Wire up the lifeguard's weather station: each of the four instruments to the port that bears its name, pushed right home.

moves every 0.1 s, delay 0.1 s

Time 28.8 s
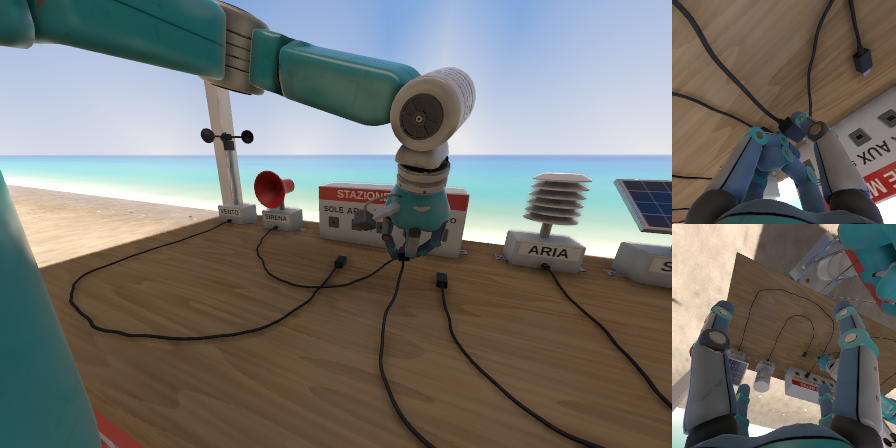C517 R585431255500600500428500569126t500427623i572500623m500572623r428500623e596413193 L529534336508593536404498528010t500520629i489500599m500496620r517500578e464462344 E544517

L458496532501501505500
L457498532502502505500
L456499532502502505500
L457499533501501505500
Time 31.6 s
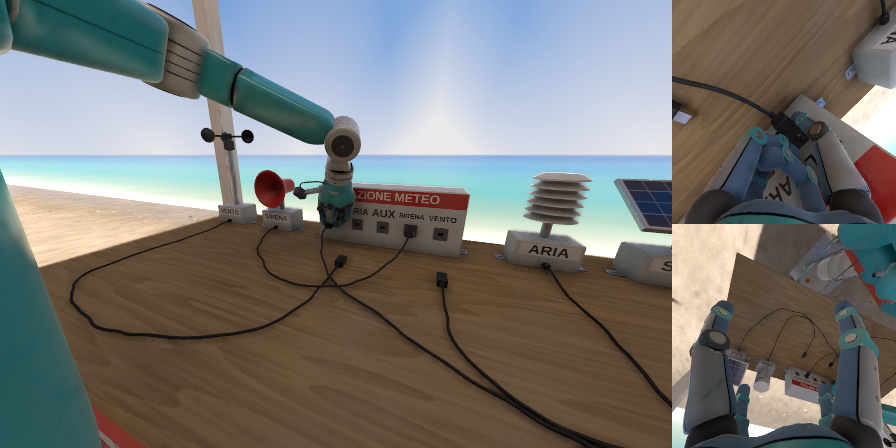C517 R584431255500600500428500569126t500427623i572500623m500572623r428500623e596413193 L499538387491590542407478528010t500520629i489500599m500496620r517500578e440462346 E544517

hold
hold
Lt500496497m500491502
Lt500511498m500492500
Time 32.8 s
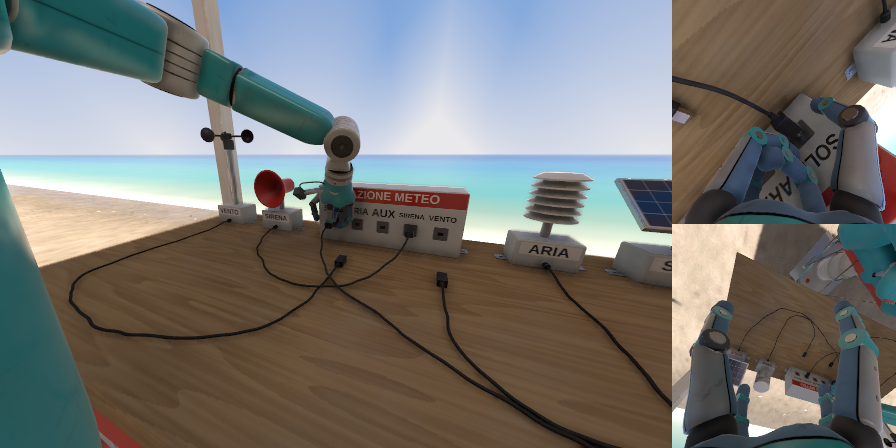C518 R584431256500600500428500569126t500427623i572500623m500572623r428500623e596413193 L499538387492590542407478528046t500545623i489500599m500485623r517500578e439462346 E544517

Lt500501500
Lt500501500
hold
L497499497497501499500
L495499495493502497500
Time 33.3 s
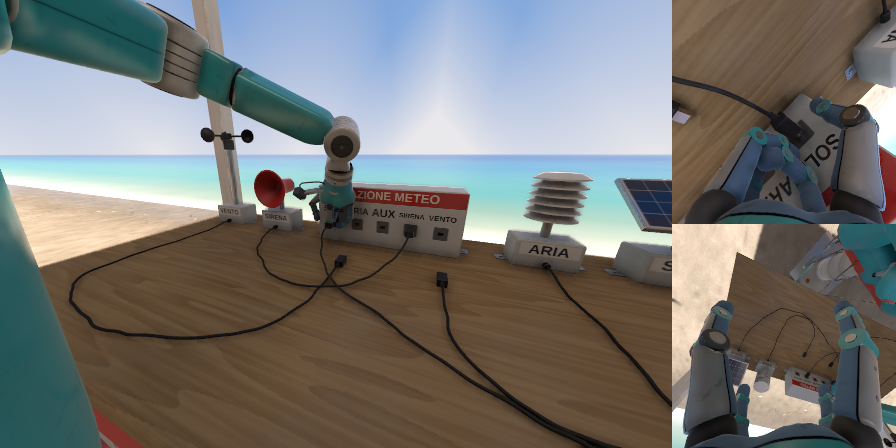C518 R584431256500600500428500569126t500427623i572500623m500572623r428500623e596413193 L499538387492590542407478528046t500545623i489500599m500485623r517500578e439462346 E544517

L492499493489503495500
L491500491487504493500
L490500490487504492500
L490501492488503493500
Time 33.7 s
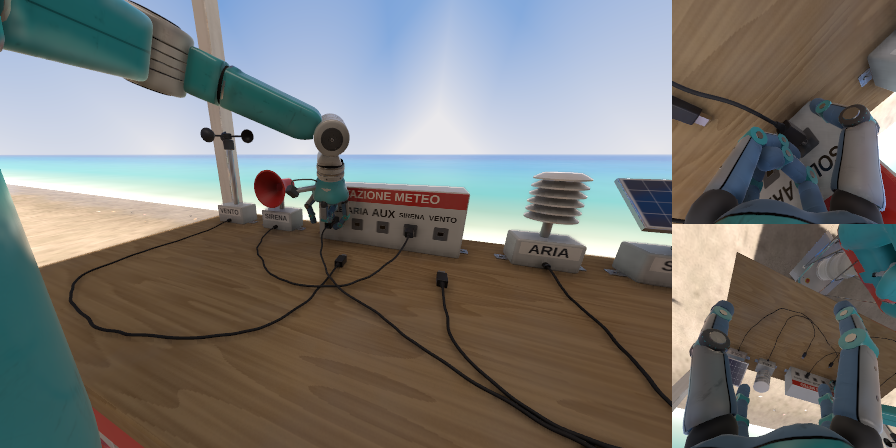C518 R584431256500600500428500569126t500427623i572500623m500572623r428500623e596413193 L497539384500596529407489535046t500545623i489500599m500485623r517500578e433462345 E544517

L490504497492502496500
L491506501
L495503505
L498499507e502498500
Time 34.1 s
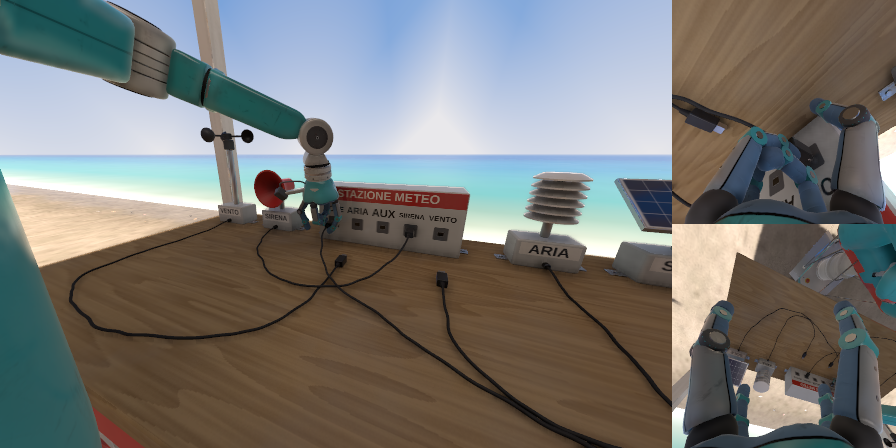C518 R584431256500600500428500569126t500427623i572500623m500572623r428500623e596413193 L493541382507598518408500538046t500545623i489500599m500485623r517500578e428462344 E544517

L501497508
L502497508
L502496510
L503496512m500501500
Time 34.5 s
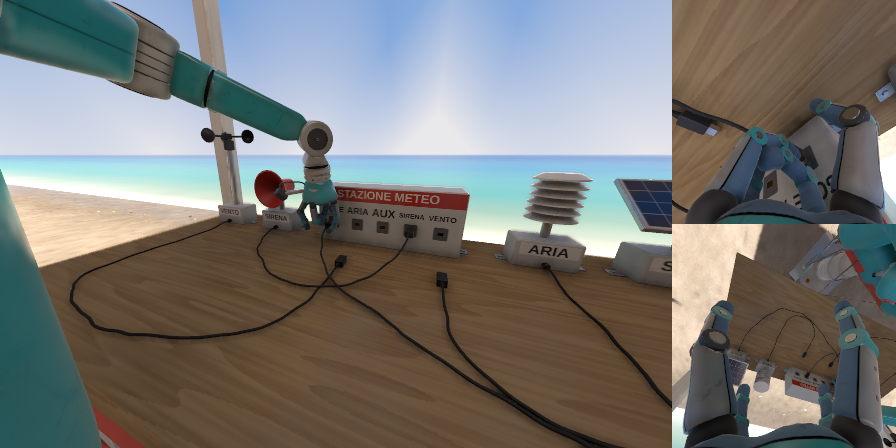C517 R584431255500600500428500569126t500427623i572500623m500572623r428500623e596413193 L492541385507598517408500539046t500545623i489500599m500485623r517500578e429463345 E544517

Lm500502500
L501497505501499499500m500504499
Lm500506499
Lm500507498
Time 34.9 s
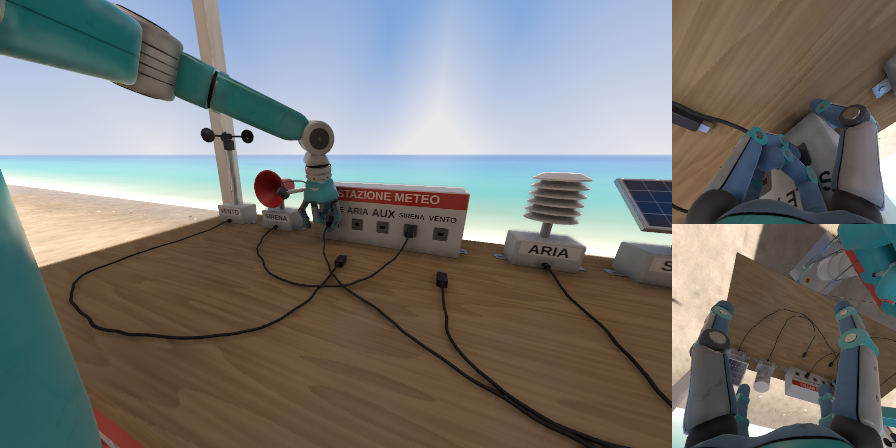C517 R584431255500600500428500569126t500427623i572500623m500572623r428500623e596413193 L493541387507598517408500539047t500545623i489500599m500484624r517500578e430463345 E544517

Lm500507497
L501497506m500507496
L502497508m500506495
hold
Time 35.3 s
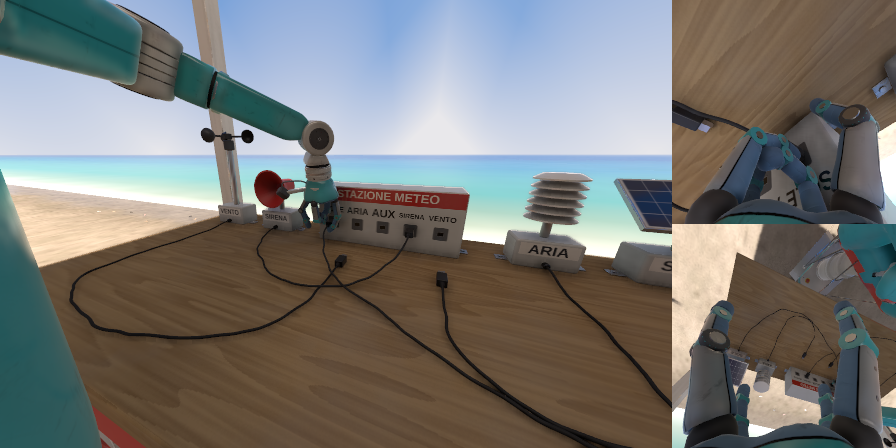C517 R584431255500600500428500569126t500427623i572500623m500572623r428500623e596413193 L493541387507598517408500539045t500545623i489500599m500485624r517500578e430463345 E544517

Lm500505496
L501496508m500504497
Lm500504499
L501496507m500504500
L501497502m500504501
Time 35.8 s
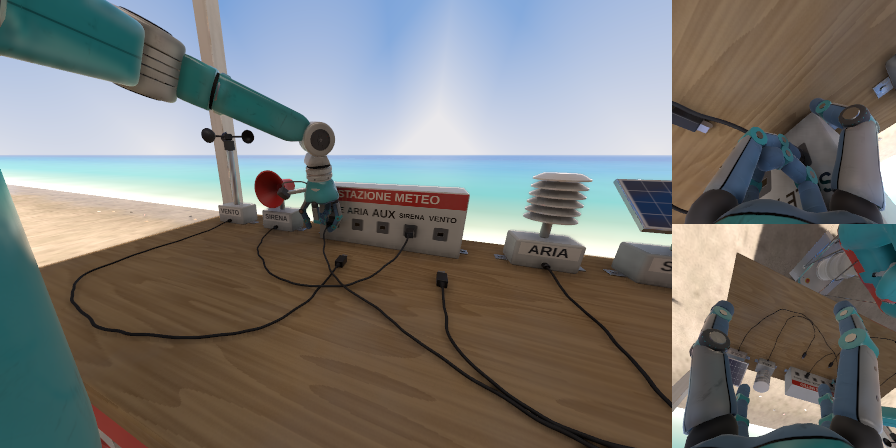C517 R584431255500600500428500569126t500427623i572500623m500572623r428500623e596413194 L493541387507598517408500539046t500545623i489500599m500485622r517500578e431463346 E544517

L501497496m500505501
L503496491m500504501
L505491486m500502500
L503480484m500499499
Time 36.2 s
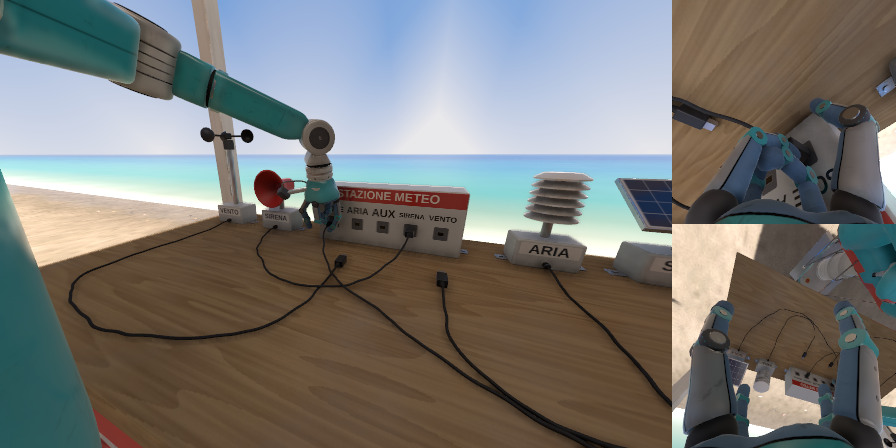C518 R584431256500600500428500569126t500427623i572500623m500572623r428500623e596413193 L494540384507598518408500538042t500545623i489500599m500488624r517500578e429462345 E544517

L501472483501499500500m500497499
L504479475503499499500
L509489466506499497500
L513498459507499497500e498492498
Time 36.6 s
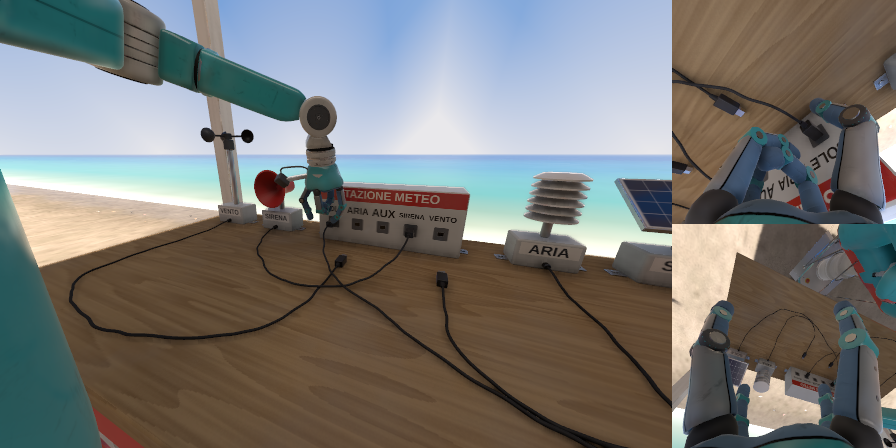C518 R584431256500600500428500569126t500427623i572500623m500572623r428500623e596413193 L496532375508597521407500537044t500545623i489500599m500486623r517500578e426458343 E544517

L515502456508498497500m500499500
L514503460507498497500
L511503468506498497500
L507502478504499498500
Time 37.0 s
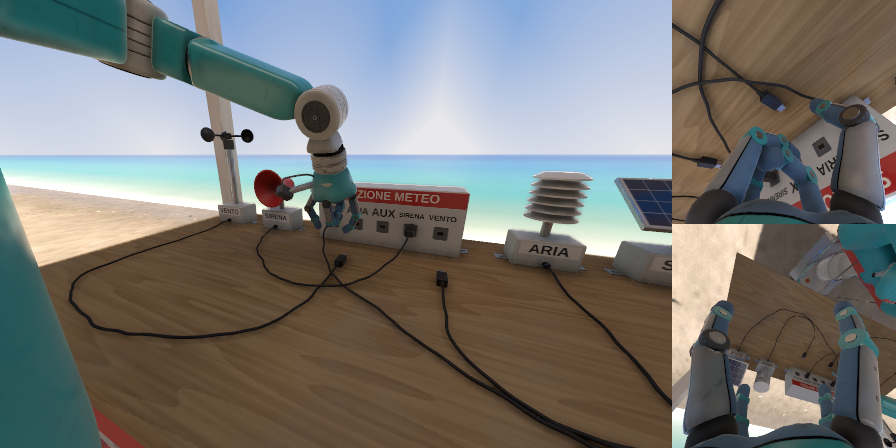C518 R585431255500600500428500569126t500427623i572500623m500572623r428500623e596413193 L503532358512594532406500535045t500545623i489500599m500485623r517500578e428456344 E544517

L504501487
L501499494
L500499498500500499500
hold
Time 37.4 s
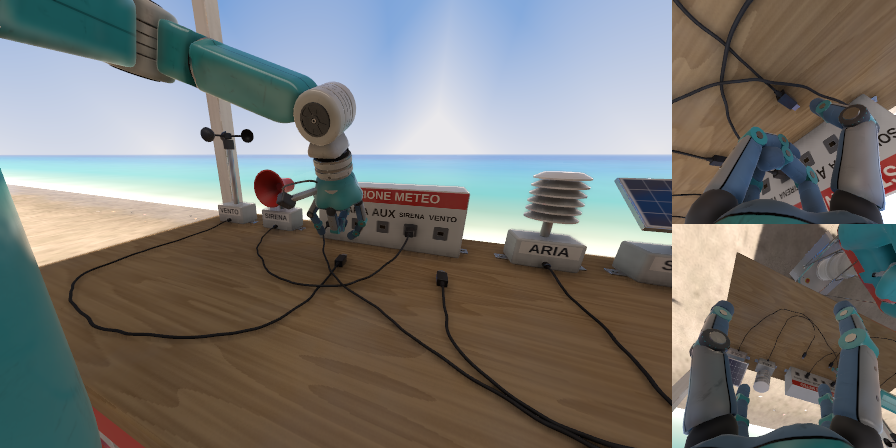C518 R584431256500600500428500569126t500427623i572500623m500572623r428500623e596413193 L504533353513593534406500535046t500545623i489500599m500485623r517500578e431457344 E544517

hold
hold
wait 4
L503504500500500501500
L507510501
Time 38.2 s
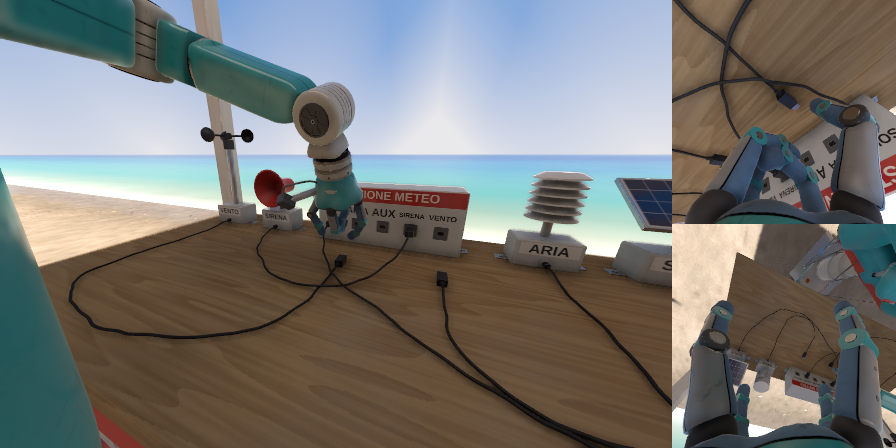C518 R584431255500600500428500569126t500427623i572500623m500572623r428500623e596413193 L505533353514593534406501535046t500545623i489500599m500485623r517500578e430457344 E544517

L510519501501499501500
L510526501
L506526501
L502521502
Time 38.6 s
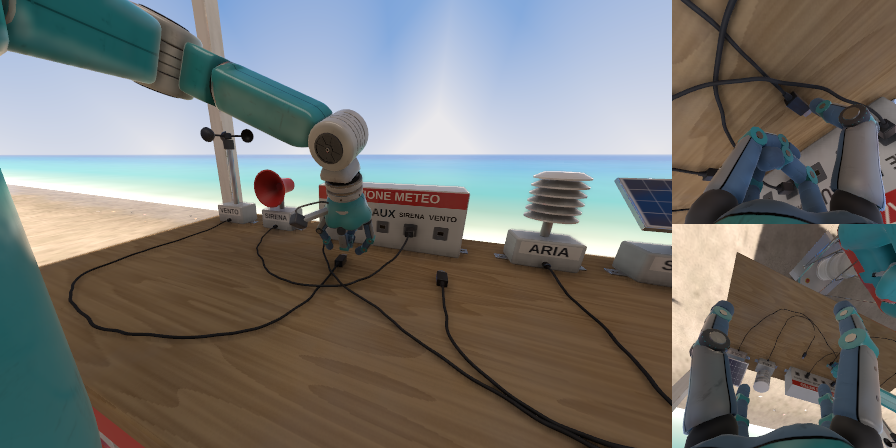C518 R584431256500600500428500569126t500427623i572500623m500572623r428500623e596413193 L509543354512593535406499534046t500545623i489500599m500485623r517500578e437462346 E544517

L500515501
L499510500
L500504500
hold
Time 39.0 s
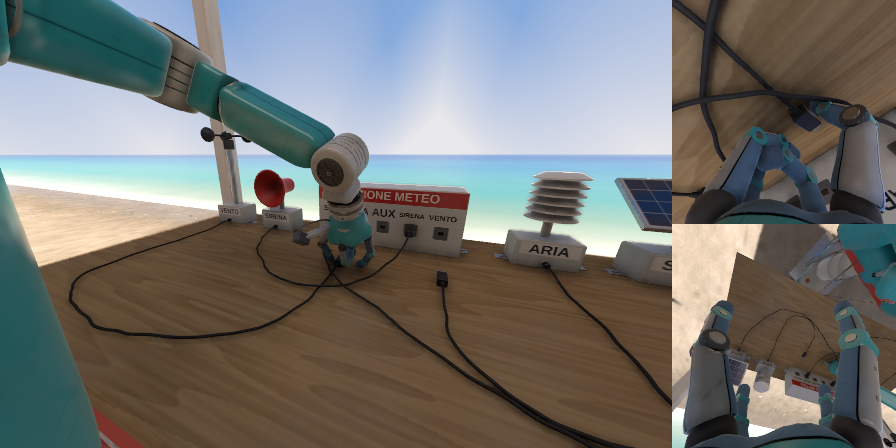C518 R584431255500600500428500569126t500427623i572500623m500572623r428500623e596413193 L509549354512593535406499534046t500545623i489500599m500485623r517500578e439467347 E544517

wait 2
Lt500483500m500512497
Lt500488505
Lt500487504m500512496
Lt500484500
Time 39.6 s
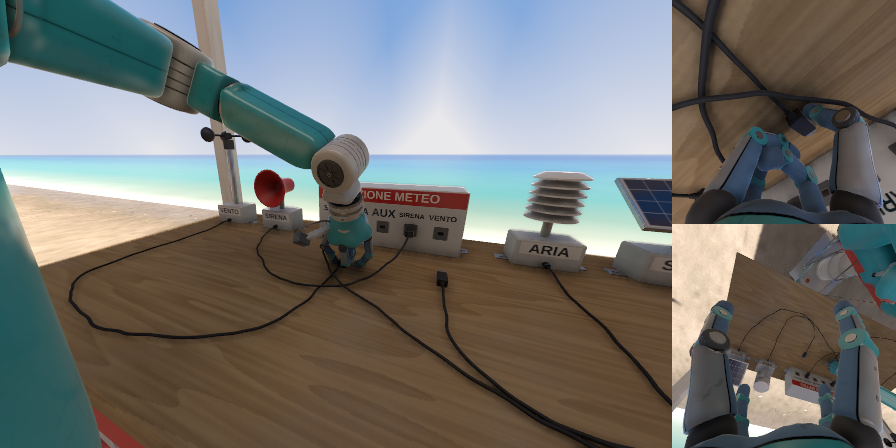C518 R584431255500600500428500569126t500427623i572500623m500572623r428500623e596413193 L509550355512593535406499534027t500534625i489500599m500493621r517500578e439467347 E544517

Lt500480498
L500500499t500479496
Lt500479494m500504498
Lm500509495
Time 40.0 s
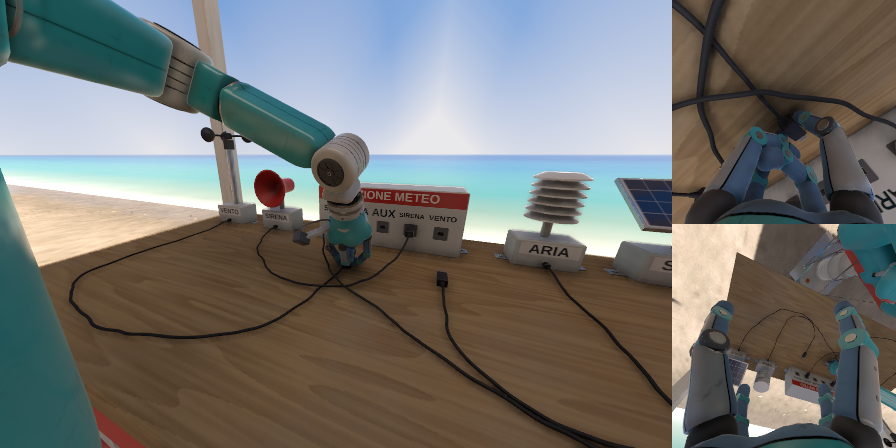C517 R584431255500600500428500569126t500427623i572500623m500572623r428500623e596413193 L509549355512593536406499534013t500522628i489500599m500495621r517500578e439467347 E544517

Lm500515491
Lm500516490
Lm500516489
Lm500516489
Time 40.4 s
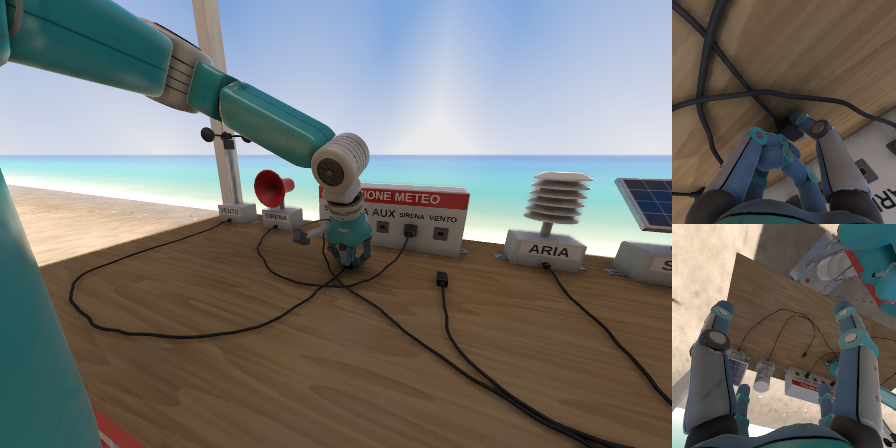C517 R584431255500600500428500569126t500427623i572500623m500572623r428500623e596413193 L509549355512593536406499534012t500519628i489500599m500493622r517500578e439467347 E544517

L500500499
L500494499m500516489
L500485499
L503470500e497483498
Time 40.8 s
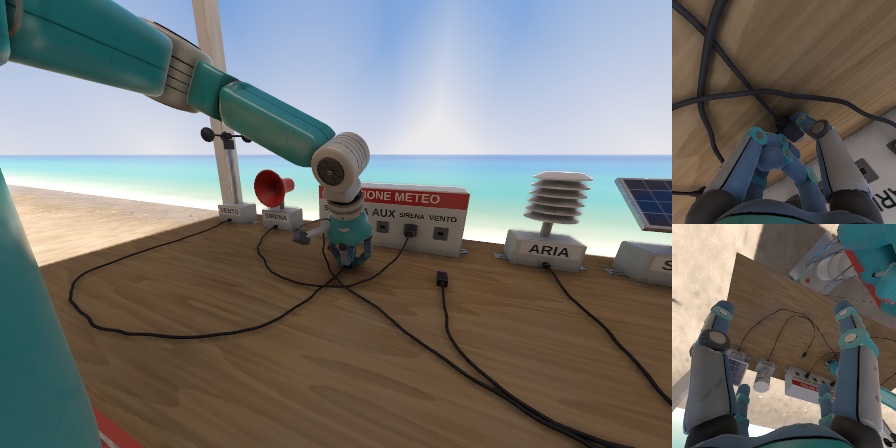C518 R584431256500600500428500569126t500427623i572500623m500572623r428500623e596413193 L509549354512593535406499534011t500520628i489500599m500495620r517500578e439466347 E544517

L508461498500500501500e502480498
L522466496501500502500e519484499
L537477494501499503500
L547487493501499504500
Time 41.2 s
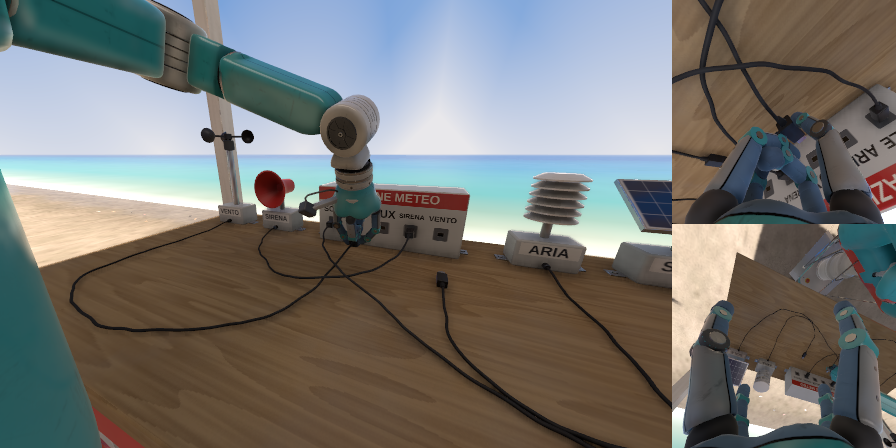C517 R584431255500600500428500569126t500427623i572500623m500572623r428500623e596413193 L514536354511593536406498534011t500520628i489500599m500495620r517500578e442460346 E544517

L551495492502499505500
L553499491502500505500
L552500491502500504500
L549501494502499504500
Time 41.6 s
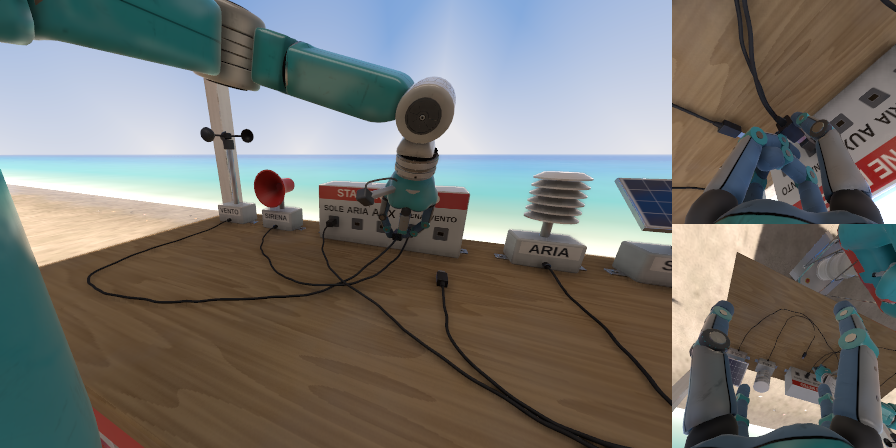C518 R584431256500600500428500569126t500427623i572500623m500572623r428500623e596413193 L535533351504593538406490533011t500520628i489500599m500495620r517500578e466461344 E544517

L542505499502499503500
L529510507501500502500
L516513515
L508509516e510506495
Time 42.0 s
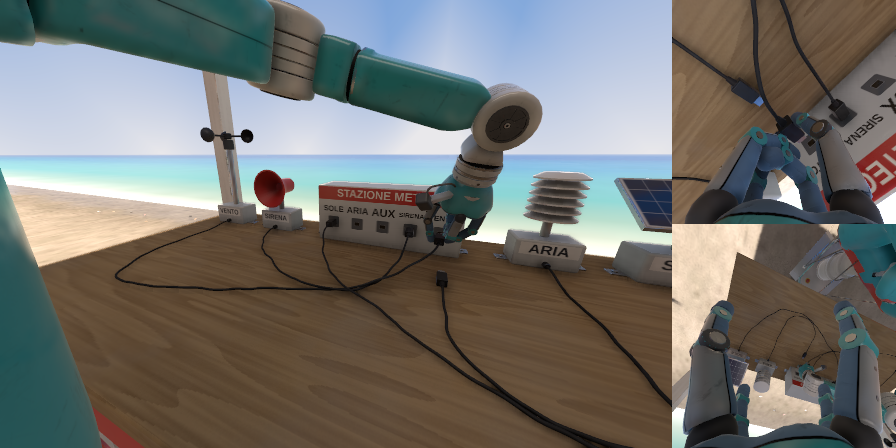C518 R585431255500600500428500569126t500427623i572500623m500572623r428500623e595413193 L554535351498592540406485532011t500520628i489500599m500495620r517500578e485466336 E544517

L505503512e505503497
L502499506e503502499
hold
L499499500
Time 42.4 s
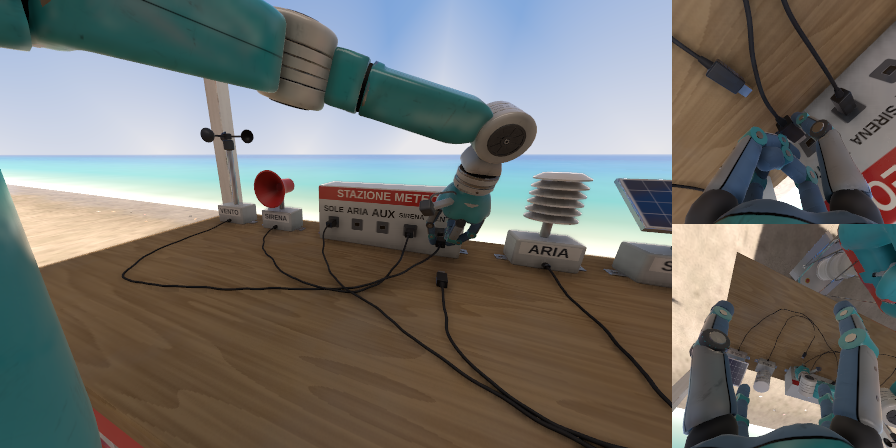C518 R584431255500600500428500569126t500427623i572500623m500572623r428500623e596413193 L556539356499592540406485532011t500520628i489500599m500495620r517500578e488469335 E544517

hold
L500498500500499500500
L502498502501496500500
L504497505501493501500
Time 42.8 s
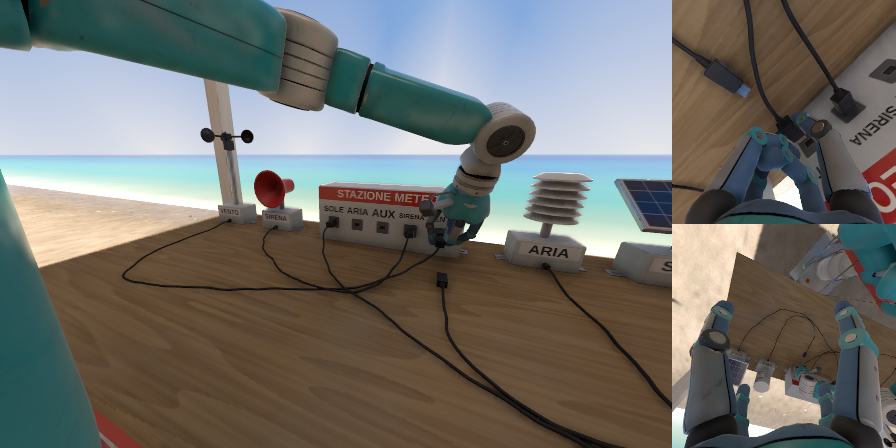C518 R584432256500600500428500569126t500427623i572500623m500572623r428500623e596413193 L556539357498592540406485531011t500520628i489500599m500495620r517500578e488469335 E544517

L504497507501493501500
L504497508501495500500
L503498509
L503498509500499500500
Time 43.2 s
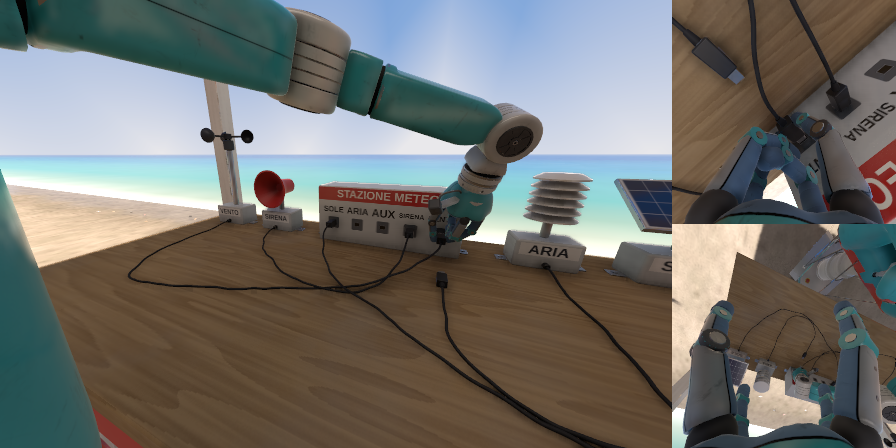C518 R585432256500600500428500569126t500427623i572500623m500572623r428500623e596413193 L558538360494591541404484522011t500520628i489500599m500495620r517500578e492470332 E544517

L504498511
L504499511
L502499507
L500499501
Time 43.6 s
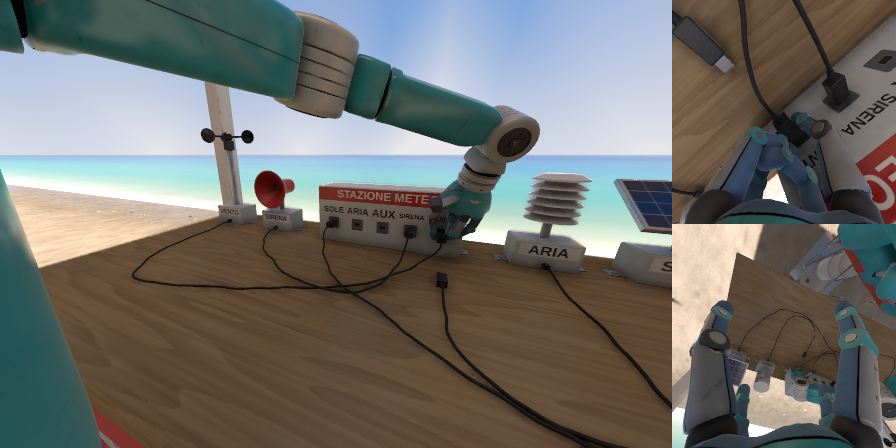C517 R584431255500600500428500569126t500427623i572500623m500572623r428500623e596413193 L560538364493591540404483521011t500520628i489500599m500496619r517500578e494472331 E544517

hold
hold
hold
Lt500497497m500491502
Lt500512497m500492500
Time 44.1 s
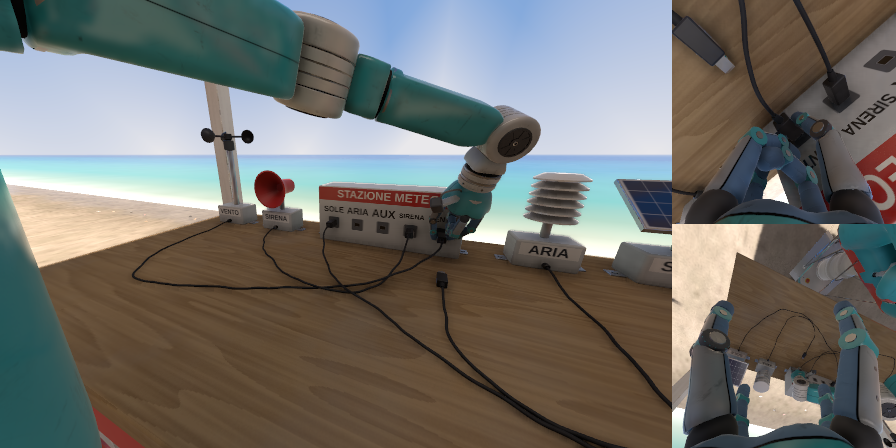C517 R584431255500600500428500569126t500427623i572500623m500572623r428500623e596413193 L560538363493591541404483521011t500520628i489500599m500496619r517500578e494472331 E544517

Lt500512498m500492500
L499498500t500514498m500490501
Lt500516498m500494502r500500503
Lt500511499m500497502
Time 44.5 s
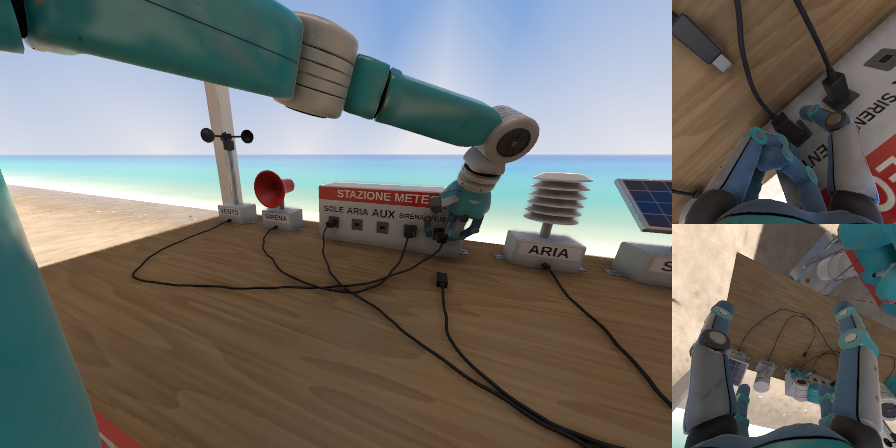C518 R584432255500600500428500569126t500427623i572500623m500572623r428500623e596413193 L560538364494591541404484521035t500534625i489500599m500485620r517500577e494472331 E544517

Lt500506500m500500501r500500502
Lt500501501
Lm500501500r500500503
Lt500499500r500500502
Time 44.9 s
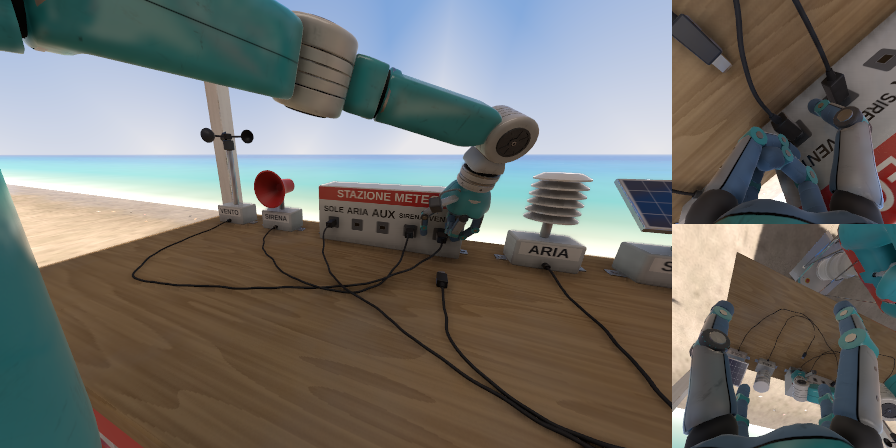C518 R584432256500600500428500569126t500427623i572500623m500572623r428500623e596413193 L560538364494591541404484522045t500543625i489500599m500484621r517500578e494472331 E544517

hold
hold
L498499497497502499500
L495500495494504498500
L492500493490506496500t500495500m500501501
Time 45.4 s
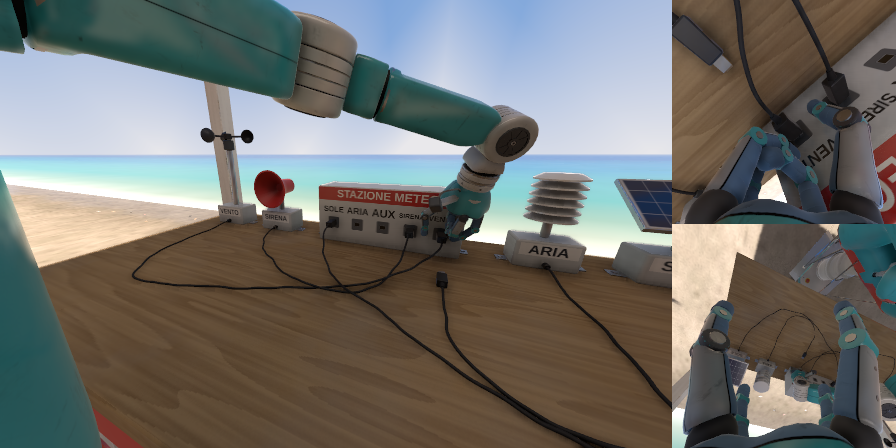C518 R585432255500600500428500569126t500427623i572500623m500572623r428500623e596413193 L560538363495592539404484523044t500542625i489500599m500484621r517500578e493472331 E544517

L491500491487508495500t500492499
L490501492488508495500t500491498
L490502493490506495500t500493499m500500501
L490503497494504497500t500496499
